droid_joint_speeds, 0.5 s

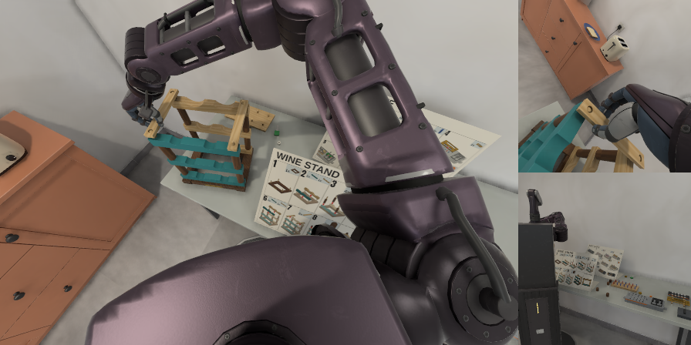R joints 110 1 -112 85 94 -37 17, 496 180 294, 12 -5 -99, 37 93 0, 19, tips 13 23 104, 20 55 105, 5 55 105, -9 36 47, -18 35 43. Torso joints 721. Base. Camera 113 -15 642, 44 -11 -89, -23 -97 0

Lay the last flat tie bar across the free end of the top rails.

[-0.03, -0.01, -0.03, 0.00, -0.06, 0.03, 0.04, 0.93, -0.001, -0.026, 0.007, 0.002, 0.012, 0.003, -0.001, 0.012, 0.003, 0.000, 0.000, 0.000, 0.000, 0.000, 0.000, 0.000, 0.000, 0.000, 0.000]
